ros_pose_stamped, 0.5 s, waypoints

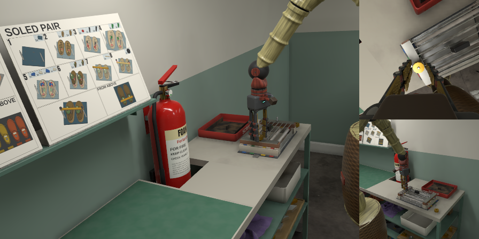R 506 -140 82, 1 0 -100, -69 -72 0, 44. Base. Camera 462 1263 645, 25 -91 -32, -97 -23 -9
pose: {position: {x: 0.5064, y: -0.1401, z: 0.0825}, orientation: {x: 0.927, y: -0.374, z: 0.004, w: 0.001}}
gripper: {position: 0.0439}
base: {forward: 0.0000, left: 0.0000, turn_left: 0.000}

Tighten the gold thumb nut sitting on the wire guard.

pose: {position: {x: 0.5063, y: -0.1395, z: 0.0824}, orientation: {x: 0.982, y: 0.189, z: 0.002, w: 0.004}}
base: {forward: 0.0002, left: 0.0002, turn_left: 0.000}
